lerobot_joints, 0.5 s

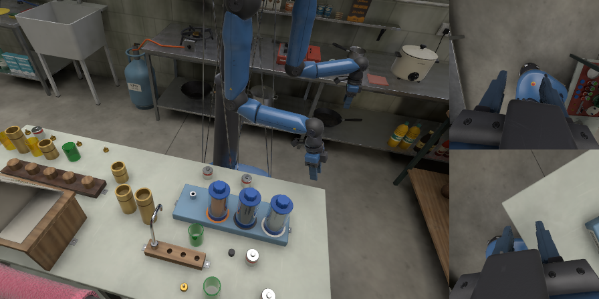R joints -16 -4 100 -2 -76 5, 473 -111 126, 34 6 -94, 19 -98 0, 38. L joints 43 -3 106 2 -98 -17, 341 451 151, 8 3 -100, 43 -90 0, 56. Torso joints 841. Base. Camera 636 -900 925, -46 54 -70, 72 69 6
{"right_j1.pos": -15.8, "right_j2.pos": -4.2, "right_j3.pos": 100.0, "right_j4.pos": -1.7, "right_j5.pos": -75.9, "right_j6.pos": 5.2, "right_grip.pos": 41, "left_j1.pos": 43.1, "left_j2.pos": -3.5, "left_j3.pos": 106.1, "left_j4.pos": 1.7, "left_j5.pos": -97.8, "left_j6.pos": -17.4, "left_grip.pos": 59, "t1.pos": 840.5, "forward.pos": 0.0, "left.pos": 0.0, "turn_left.pos": 0.0}

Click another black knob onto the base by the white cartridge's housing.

{"right_j1.pos": 1.3, "right_j2.pos": -2.7, "right_j3.pos": 110.2, "right_j4.pos": 4.3, "right_j5.pos": -88.9, "right_j6.pos": -12.1, "right_grip.pos": 45, "left_j1.pos": 43.1, "left_j2.pos": -3.5, "left_j3.pos": 106.0, "left_j4.pos": 1.7, "left_j5.pos": -97.8, "left_j6.pos": -17.4, "left_grip.pos": 59, "t1.pos": 840.5, "forward.pos": -0.1, "left.pos": -0.1, "turn_left.pos": 0.0}
